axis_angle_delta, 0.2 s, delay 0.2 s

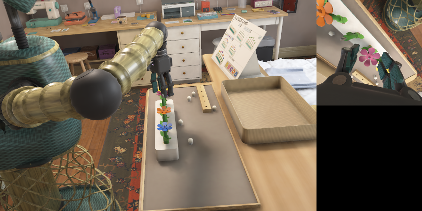R 587 -74 162, 3 -2 -100, -49 87 -3, 62. Base. Camera 615 -1110 673, -4 87 -49, 100 0 -9

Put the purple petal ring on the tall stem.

position: 0.0 1.2 3.0; rotation: 0.05 0.10 0.99 0.8
base: 0.0 0.0 0.0
